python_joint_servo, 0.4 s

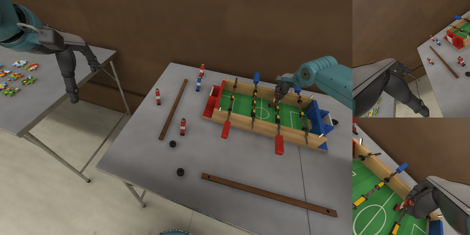R joints 83 36 -84 44 64 -46 33, 704 -395 85, -1 0 -100, 96 -27 0, 12, tips 14 30 124, 21 57 125, 4 58 124. L joints 86 59 -49 131 71 -103 61, 445 246 319, -2 0 -100, -100 0 2, 96, tips 15 12 123, 21 -106 124, 4 -106 125. Torso joints 266. Base. Camera 157 8 556, 63 5 -77, 8 -100 0
right.servo_j([1.454, 0.625, -1.458, 0.770, 1.109, -0.808, 0.578])
right.gripper.move(0.012)
right.move_thumb(0.014, 0.030, 0.124)
right.move_index(0.021, 0.057, 0.125)
right.move_middle(0.004, 0.058, 0.124)
left.servo_j([1.504, 1.024, -0.853, 2.287, 1.232, -1.793, 1.071])
left.gripper.move(0.096)
left.move_thumb(0.015, 0.012, 0.123)
left.move_index(0.021, -0.106, 0.124)
left.move_middle(0.004, -0.106, 0.125)
torso.move(0.266)
base.move(0.000, 0.000, 0.000)

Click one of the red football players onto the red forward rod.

right.servo_j([1.458, 0.643, -1.457, 0.805, 1.101, -0.832, 0.588])
right.gripper.move(0.000)
right.move_thumb(0.016, 0.054, 0.115)
right.move_index(0.020, 0.042, 0.119)
right.move_middle(0.004, 0.049, 0.122)
left.servo_j([1.509, 1.022, -0.851, 2.286, 1.235, -1.797, 1.071])
